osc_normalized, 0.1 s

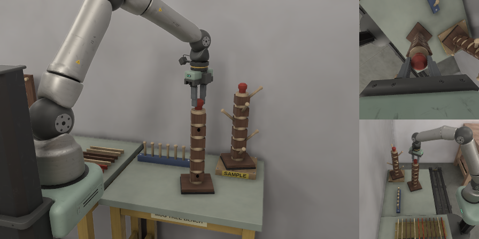R 483 -305 1074, 0 0 -100, 88 -47 0, 36. Base. Camera -635 -524 1391, 92 24 -32, 25 -97 1

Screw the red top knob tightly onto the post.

[-0.001, -0.002, 0.000, 0.000, 0.000, -0.061, 0.39, 0.000, 0.000, 0.000]
